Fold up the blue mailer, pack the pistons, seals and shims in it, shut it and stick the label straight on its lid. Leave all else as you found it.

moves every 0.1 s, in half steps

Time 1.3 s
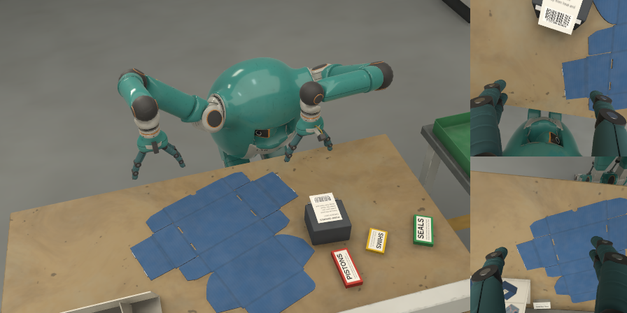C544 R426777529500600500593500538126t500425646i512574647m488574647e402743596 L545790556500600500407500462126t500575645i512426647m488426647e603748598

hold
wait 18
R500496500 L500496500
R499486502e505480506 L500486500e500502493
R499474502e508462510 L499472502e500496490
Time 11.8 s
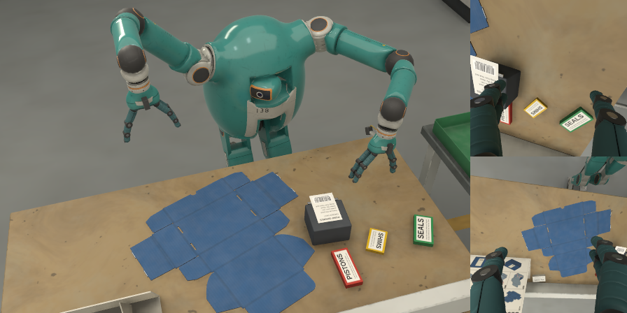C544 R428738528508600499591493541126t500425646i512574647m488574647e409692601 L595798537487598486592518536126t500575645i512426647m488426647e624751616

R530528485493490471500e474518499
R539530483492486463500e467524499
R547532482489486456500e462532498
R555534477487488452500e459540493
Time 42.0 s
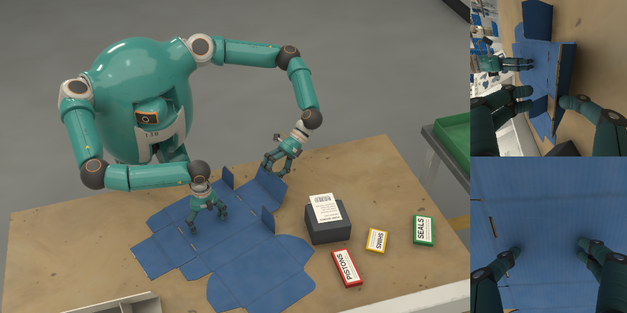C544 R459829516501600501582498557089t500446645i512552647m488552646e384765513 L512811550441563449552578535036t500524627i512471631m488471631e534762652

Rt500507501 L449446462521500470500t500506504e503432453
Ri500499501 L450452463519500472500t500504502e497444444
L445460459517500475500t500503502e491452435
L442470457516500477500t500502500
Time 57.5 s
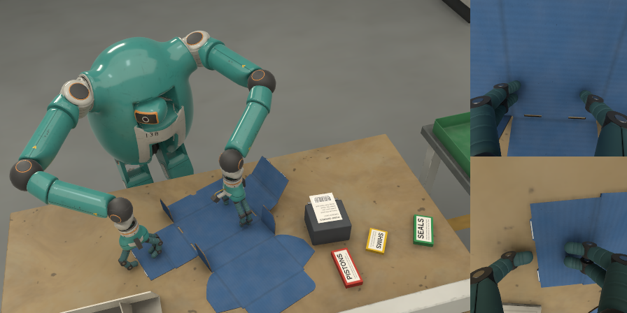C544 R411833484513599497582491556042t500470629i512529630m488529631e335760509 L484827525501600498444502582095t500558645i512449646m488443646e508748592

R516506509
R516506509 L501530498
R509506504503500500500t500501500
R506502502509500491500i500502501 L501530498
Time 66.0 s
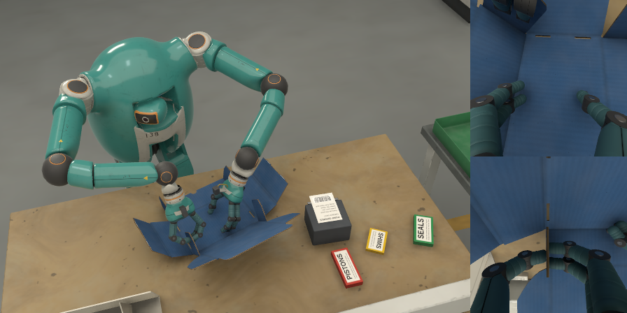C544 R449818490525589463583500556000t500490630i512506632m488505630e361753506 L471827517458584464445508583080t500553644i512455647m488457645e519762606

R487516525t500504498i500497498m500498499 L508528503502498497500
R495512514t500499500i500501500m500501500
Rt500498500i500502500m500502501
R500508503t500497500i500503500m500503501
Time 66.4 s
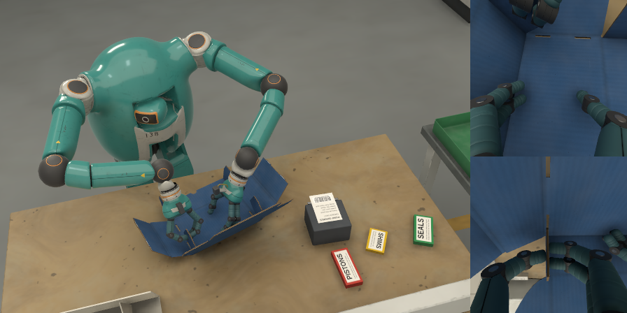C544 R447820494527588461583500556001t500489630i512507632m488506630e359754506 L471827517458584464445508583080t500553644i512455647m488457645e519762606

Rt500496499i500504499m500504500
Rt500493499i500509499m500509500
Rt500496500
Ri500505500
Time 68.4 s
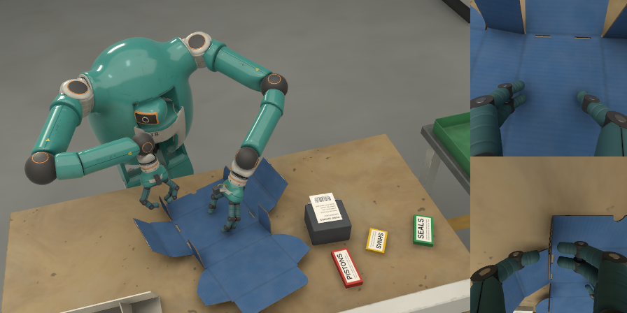C544 R422821530513597479583500556024t500479630i512520631m488519631e350751506 L471827517458584464445508583080t500553644i512455647m488457645e519762606

R504520498
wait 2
R501502498
hold
R501502498502500501500
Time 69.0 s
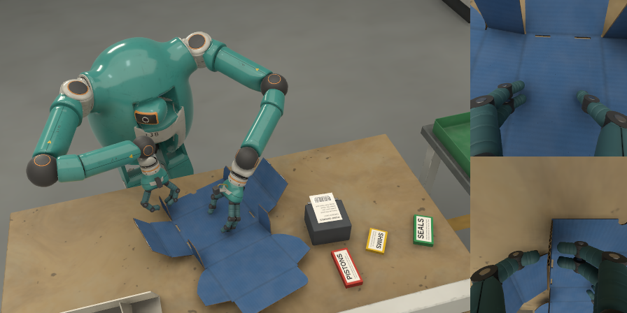C544 R423823530514597479583500556024t500479630i512520631m488519631e350753506 L471827517458584464445508583080t500553644i512455647m488457645e519762606

R499502502502502501500 L504528501
R495500511500510500500 L501530496
R494500515500510500500 L499530494
R497502508
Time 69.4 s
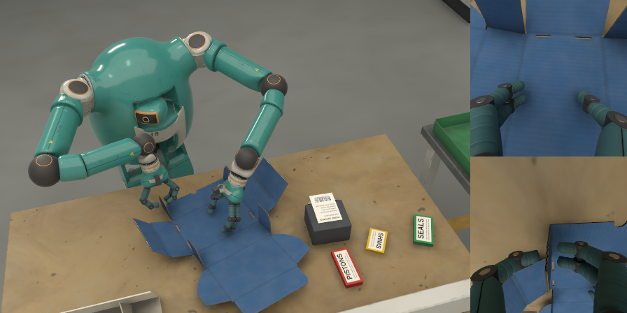C544 R422823532512597479586500552024t500479630i512520631m488519631e351753506 L471827517459584465444508583080t500554644i512455647m488458645e519762605

hold
hold
Rt500506500i500494500m500495500
hold
Rt500506500m500495500
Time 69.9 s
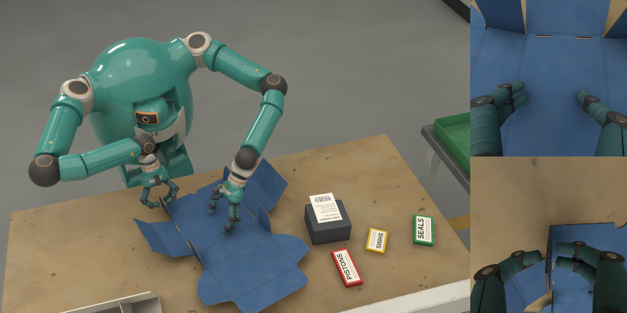C544 R421823533512597479586500552016t500483630i512516631m488516631e351753506 L471827516459584465444507583080t500554644i512455647m488458645e518762605

Rt500504500i500494500m500495500
Ri500494500m500495500
Rt500503500i500494500m500495500
Rt500503500i500494500m500495500
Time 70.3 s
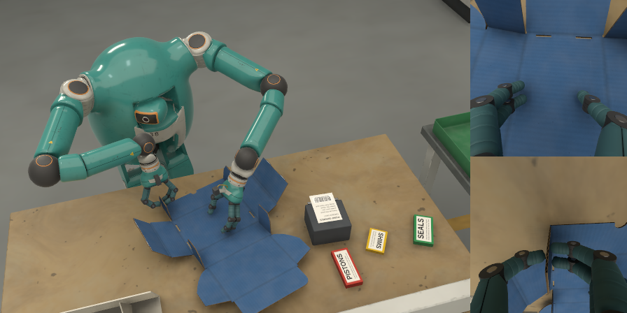C544 R421823533512597479586500552008t500486630i512511631m488512631e351753506 L471827516459584465444507583080t500554644i512455647m488458645e519762605

Rt500504500i500494500m500495500
Rt500504500m500495500
Rt500502498i500498498m500499499
Rt500506495i500494495m500496497
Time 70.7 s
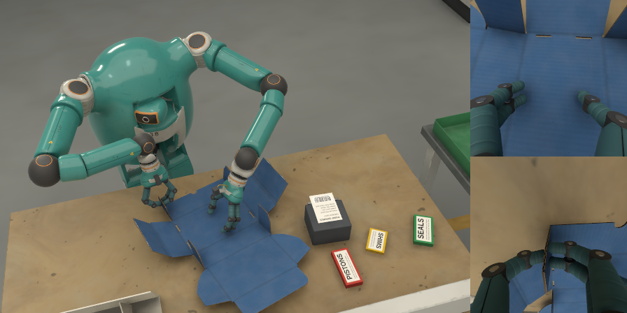C544 R421823533512597479586500552000t500489631i512507632m488506631e351753506 L471827516459584465444507583080t500554644i512455647m488458645e518762605

Rt500510492i500490493m500493495
R504496491503502502500t500511492i500489493m500492495
R509486480507502505500t500512492i500488493m500491495
R517480468511500505500t500511493 L498528499
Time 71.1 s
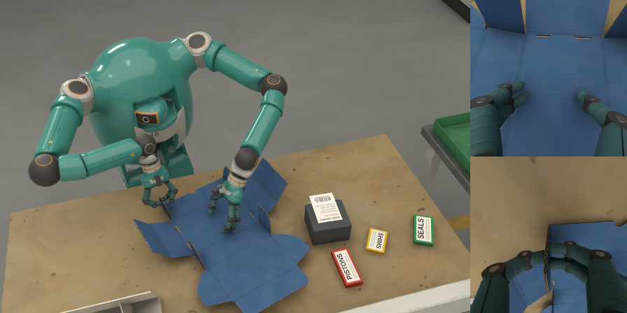C544 R422822531511598481586500551000t500491629i512506631m488506630e351752506 L470827516459584464444507582080t500553644i512455647m488457645e518762605

R522480462513500506500
R524482458511500508500e510480500
R528486456511500508500
R531494456513500506500i500490494m500489492
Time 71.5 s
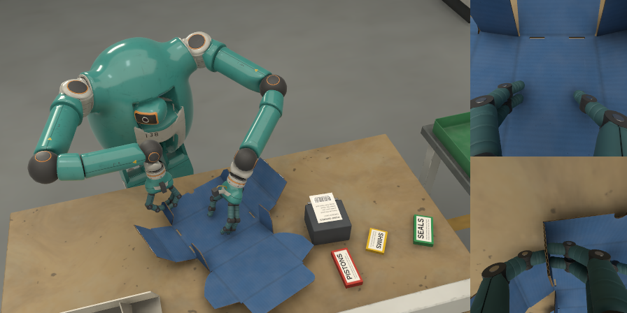C544 R426819523505599491586501551000t500491629i512505630m488507632e353749506 L470827515459584464443507582077t500547645i512455647m488452646e518762604

R531504456513500506500 Lt500500501
R529512455513500506500
R527524458511500508500i500492496
R520528468508500506500t500506497i500496498m500495497
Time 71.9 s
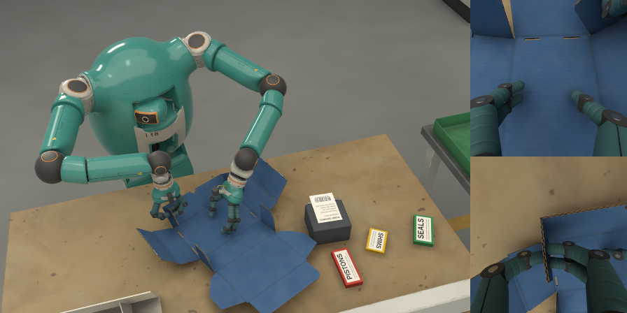C544 R431819516500600501586500552000t500489629i512504629m488506630e358750506 L470827515459584464443507582073t500543645i512455647m488451646e518762605

R511524484t500500501i500500501m500500501
R505520493502502501500t500499501i500501501m500502502
Rt500497501i500503500m500504501
Rt500496500i500504500m500505501
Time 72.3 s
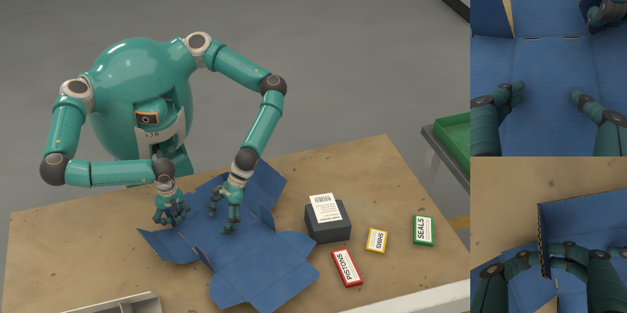C544 R432822514498600503586500551002t500488630i512505630m488508631e360752506 L470827515459584464443507582074t500544645i512455647m488452646e518762605

Rt500493500i500510500m500509500
Rt500495500m500507500
Rt500498500
hold
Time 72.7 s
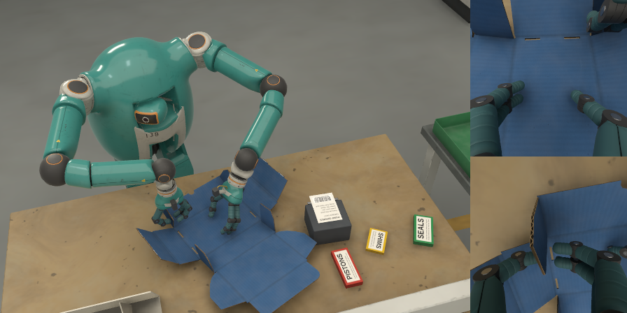C544 R433822514499600503586500551016t500482629i512514630m488516631e360752506 L470827515459584464443507582074t500544645i512455647m488452646e518762605

Rt500501500
hold
hold
R501490498500502500500t500496500i500504500m500504499
R498476499500504500500t500488501i500513500m500512499
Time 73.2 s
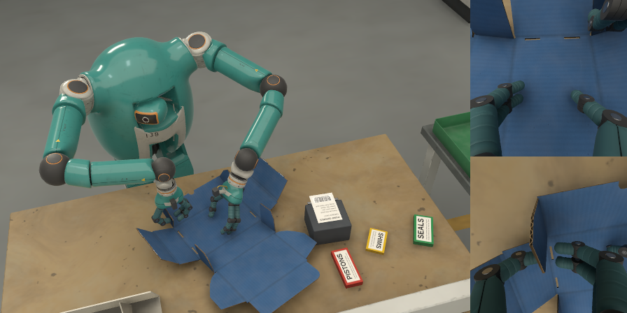C544 R433820514499600503586500550019t500481629i512517630m488518631e360752506 L470827515459584464443507582074t500544645i512455647m488452646e518762605

R495464497500506497500t500482504i500521507m500520506
R492458494500510497500t500481511i500522515m500521515
R482452487501518496500t500476514i500523514m500523514
R473450483502526494500t500481511
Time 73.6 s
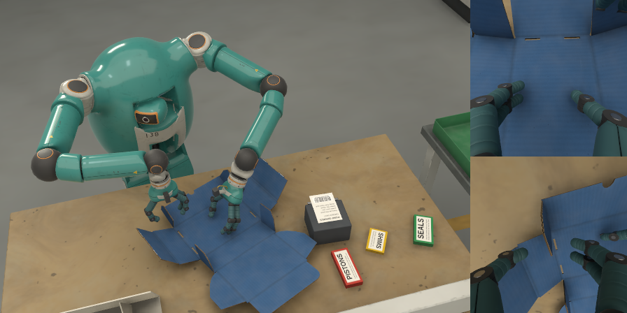C544 R429810512502600502591497541072t500456642i512544645m488544645e355747506 L470827515459584464443507582074t500544645i512455647m488452646e518762605

R467460492500532493500i500511503m500511503e452470503
R466476503499534494500
R474494531500534497500
R485504553500532500500t500499499
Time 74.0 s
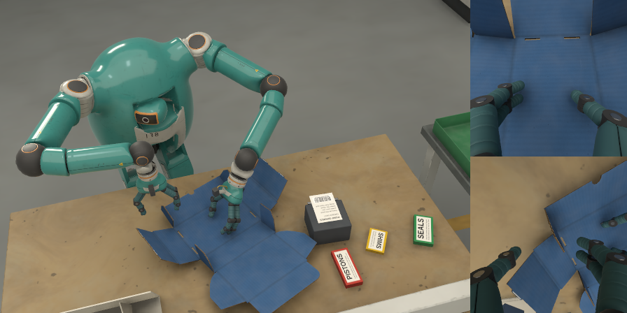C544 R423806516506600500598494517087t500448645i512552646m488552646e346743507 L470827515459584464443507582074t500544645i512455647m488452646e518762605

R494510564502528501500t500499500
R499514568500524503500
R502516567500522503500
R503516566500522503500
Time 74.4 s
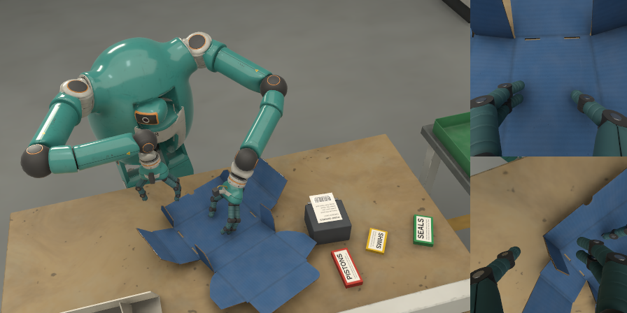C544 R423808531504600499600496499088t500446645i512552646m488552646e349744506 L470827515459584464443507582074t500544645i512455647m488452646e518762605

R503514566500520503500
R503516566500518503500
R504516564500520503500e546504500
R507516563500520503500
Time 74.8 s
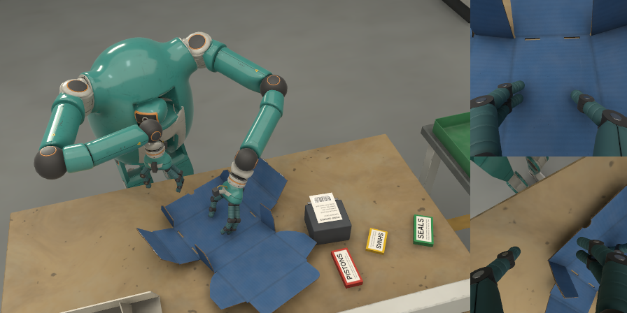C544 R423811545502600498599498484088t500446645i512552646m488552646e358745506 L470827515459584464443507582074t500544645i512455647m488452646e518762605

R509518565502520501500
R507520566502522501500
R510520563500526500500
R513518555497530498500
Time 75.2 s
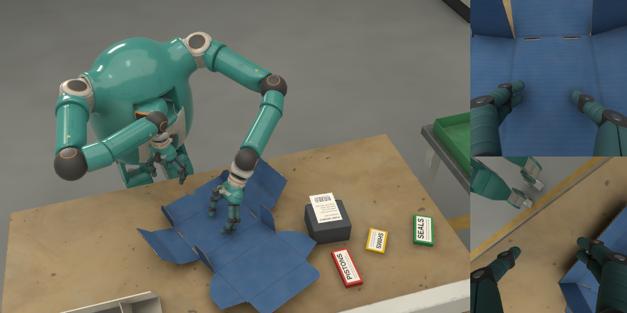C544 R425815558501600498595499469088t500446645i512552646m488552646e371749507 L470827515459584464443507582074t500544645i512455647m488452646e518762605

R517516531496534492500
R520512502495534489500
R522506469496528488500
R520502443495520487500
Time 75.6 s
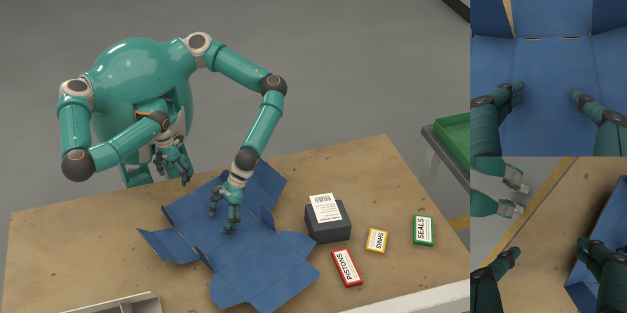C544 R430817557507599492584490446088t500446645i512552646m488552646e375751508 L470827515459584464443507582074t500544645i512455647m488452646e518762605

R518500432493516485500
R517502434494514488500
R517506437495512489500
R517510441495510489500e471498497
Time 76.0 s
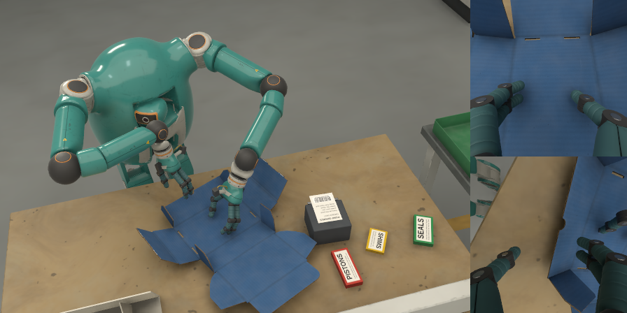C544 R433818544515598487577480439088t500446645i512552646m488552646e366751507 L470827515459584464443507582074t500544645i512455647m488452646e518762605

R514514451496508492500
R513518460496506495500
R512520472498504496500
R510514478500502500500
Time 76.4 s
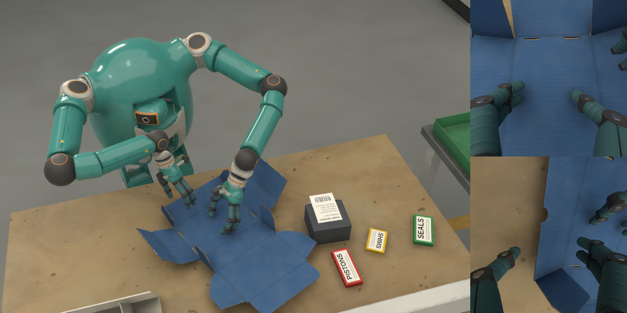C544 R436822536518597484573476436088t500446645i512552646m488552646e363753506 L470827515459584464443507582074t500544645i512455647m488452646e518762605

R517492468509502509500
R529472455516502519500
R535478446524500529500
R536498445531500536500
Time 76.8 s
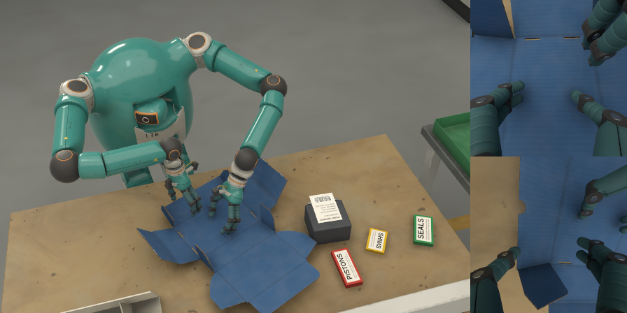C544 R441818527501600498575498434088t500446645i512552646m488552646e368750507 L470827515459584464443507582074t500544645i512455647m488452646e518762605

R531516456530500533500
R519532472523500526500
R509540484516500519500
R504540491510500514500
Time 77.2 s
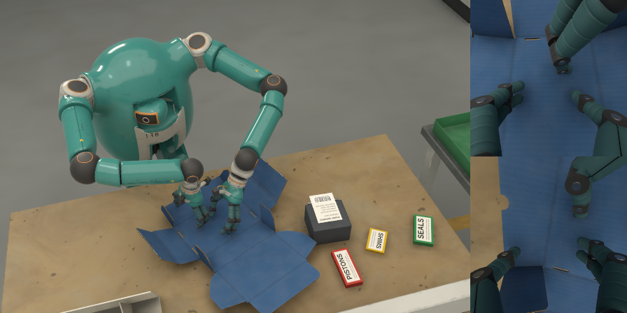C544 R444824522483597515573523436088t500446645i512552646m488552646e380755510 L470827515459584464443507582074t500544645i512455647m488452646e518762605

R502528494506500509500
R502514497
hold
Ri500503501
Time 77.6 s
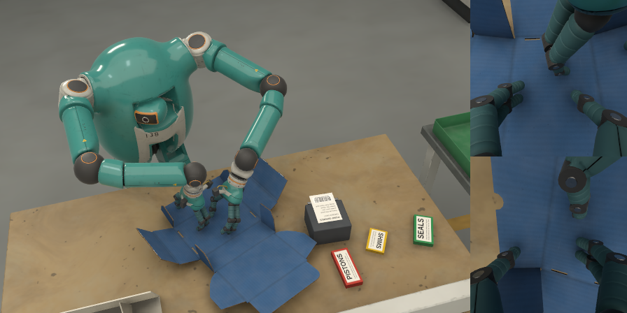C544 R445826522482597516573524436086t500446645i512550646m488550646e382757511 L470827515459584464443507582074t500544645i512455647m488451646e518762604

Rm500503501
R496494502502500501500i500504501m500504501 L499530502
R495468504500498500500 L498528496
R485458514494498488500e462466488 L498528496
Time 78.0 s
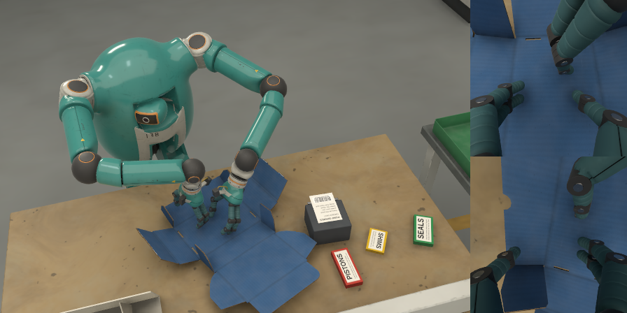C544 R444821523483597515574522436090t500446645i512553647m488553647e381755510 L471827515459584464444507582075t500546645i512455647m488454645e518762604

R467472530485496472500i500499500m500499500
R452494547482494463500
R447518563485496463500 L494530501
R455528564485496463500
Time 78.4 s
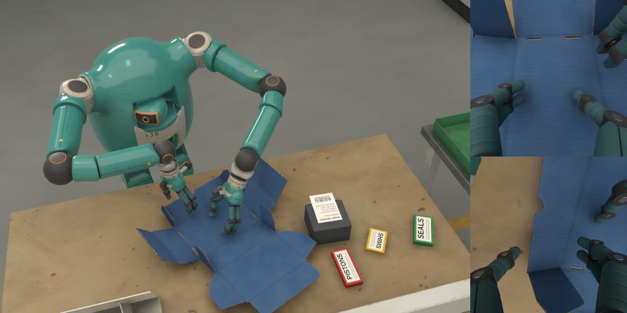C544 R435821534509600501578493437089t500447645i512553647m488553647e362752506 L471827514459584465444507582075t500547645i512455647m488455645e517762604

R486512527479492473500
R518496485474490484500
R530508465480492493500
R529520462492496501500
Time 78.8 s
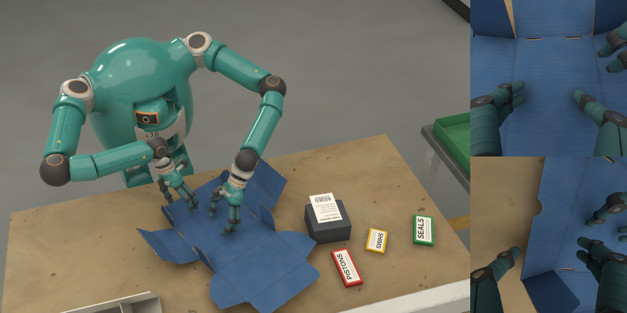C544 R438823531520597487580476444089t500446645i512552647m488553647e359753506 L471827514459584465444507582075t500547645i512455647m488455645e517762604

R525496464501500506500
R525468464506500512500
R534464455514500522500
R539478447522500532500t500504501
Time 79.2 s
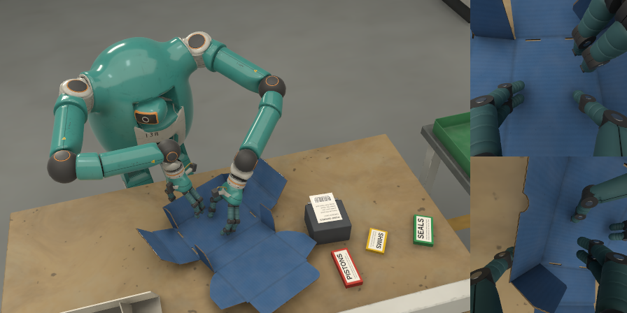C544 R443818524508600494582490443094t500442645i512552647m488553647e366751507 L470827514459584465444507582076t500547645i512455647m488453646e517762603

R541502445525500537500t500506501
R536522452525500537500t500508501
R523534470519500528500t500509501
R510538485512500518500t500509501
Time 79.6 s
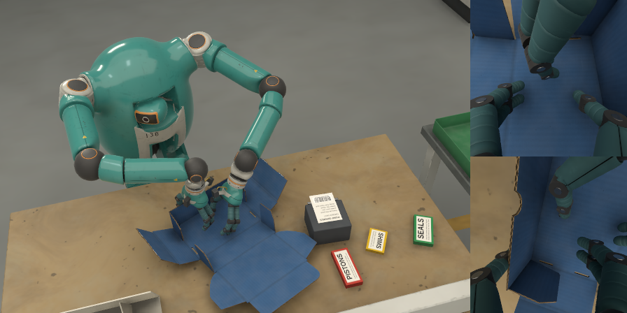C544 R449822517484598511580519444090t500446645i512552647m488553647e383753511 L470827514459584465444507582076t500547645i512455647m488454646e517762603

R506536492509500511500t500507501
R505532493506500509500t500506501
R502520494504498505500
R502514494
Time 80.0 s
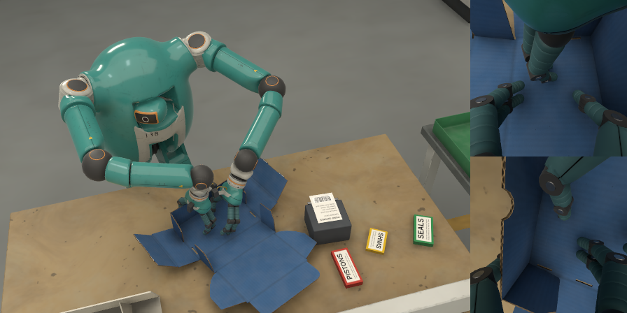C544 R449825517480597514579525444088t500447645i512552647m488552647e388756513 L470827514459584465444507582075t500546645i512455647m488453646e517762603

hold
Rt500505501
R501516496m500501500 L499526502i500499500m500501501
R501522498i500501500 L501514498t500502501i500498500m500500501
R501528498e509508504 L502498497t500504501i500497500m500499501
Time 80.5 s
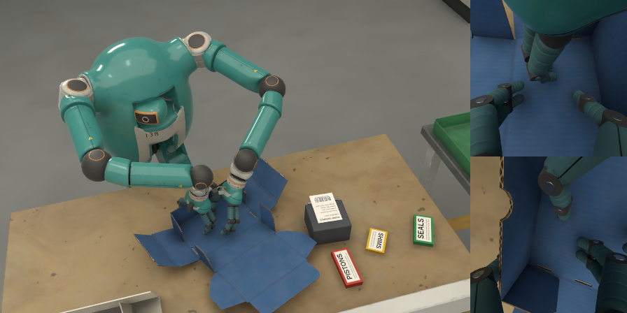C544 R449826517481597513580524444088t500446645i512551646m488551647e387756513 L470827514459584465444507582076t500546645i512454647m488453646e517762603

R500528500m500502500 L502486497i500496500m500498500
L508470499498498499500t500495496i500506496m500506496
Ri500503501m500503500 L526450508501492498500t500488490i500512489m500512489
Ri500504501 L543438518501482498500t500488488i500513487m500514486e528446534
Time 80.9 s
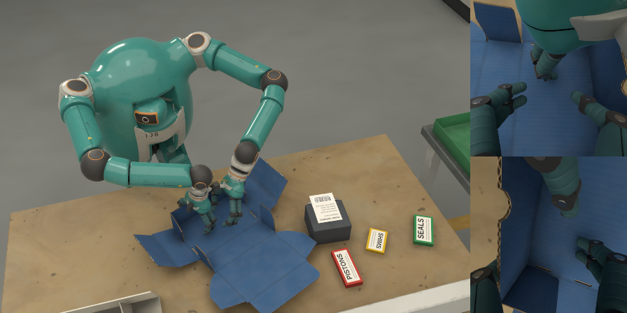C544 R449826517482598513580522444087t500446645i512550646m488550646e387756512 L473818516462585463440508580061t500540640i512462640m488462640e519758605

Rm500504500 L565432529502464497500t500487487i500512488m500512488e537432552
Rt500507500 L580436536503450495500t500491492i500511493m500511493e537430562
Rt500507501i500505502m500505501 L581454534503440495500i500511497m500511498e529438557
L572470526505434496500t500497499i500506499m500506500
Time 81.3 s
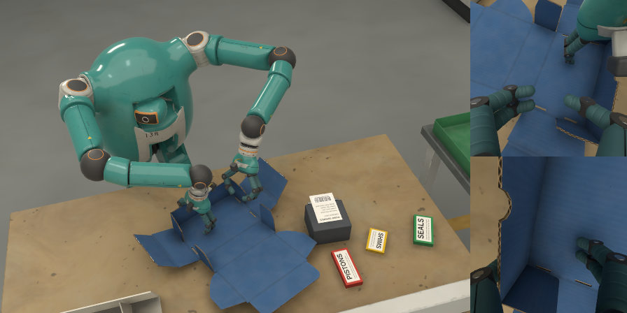C544 R449826517482598513580522444086t500447645i512550646m488551646e387756512 L489806523481586453415509551037t500529629i512475631m488475631e527743617

L559480514513432499500t500497500i500506500m500505500
Ri500506501m500506500 L546484500519432504500t500495500i500504500m500504500
L536490486523434509500t500493500
Ri500507501 L532494476525436510500t500494499i500502499m500502499
